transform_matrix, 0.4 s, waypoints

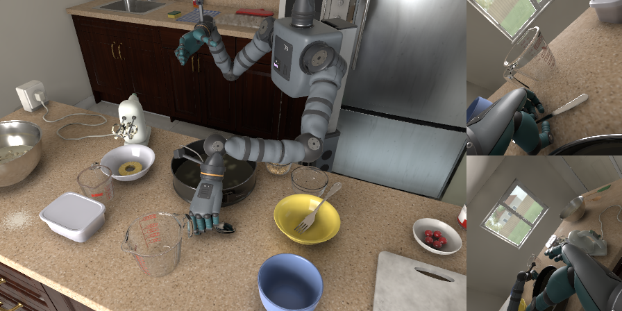R 389 -83 308, -6 99 -10, 99 4 -16, 96, tips 15 -12 123, 21 106 124, 4 106 125, -13 107 122, -28 104 102. L 529 393 -2, -5 4 -100, -63 -78 0, 8, tips 18 -30 106, 18 -64 108, 6 -43 74, -10 -40 66, -21 -39 59. Camera 669 989 688, -28 -75 -60, -94 35 0
right matrix: 0.154 0.986 -0.059 0.389 0.104 0.043 0.994 -0.083 0.983 -0.159 -0.095 0.308; gripper: 0.096; thumb: 0.015 -0.012 0.123; index: 0.021 0.106 0.124; middle: 0.004 0.106 0.125; ring: -0.013 0.107 0.122; little: -0.028 0.104 0.102
left matrix: 0.776 -0.628 -0.051 0.529 -0.627 -0.778 0.042 0.393 -0.066 -0.001 -0.998 -0.002; gripper: 0.008; thumb: 0.018 -0.030 0.106; index: 0.018 -0.064 0.108; middle: 0.006 -0.043 0.074; ring: -0.010 -0.040 0.066; little: -0.021 -0.039 0.059

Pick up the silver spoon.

right matrix: 0.153 0.986 -0.059 0.389 0.103 0.043 0.994 -0.084 0.983 -0.158 -0.095 0.308
left matrix: 0.804 -0.592 -0.059 0.559 -0.591 -0.806 0.042 0.375 -0.072 0.001 -0.997 -0.006; gripper: 0.009; thumb: 0.017 -0.030 0.106; index: 0.018 -0.064 0.107; little: -0.021 -0.039 0.060
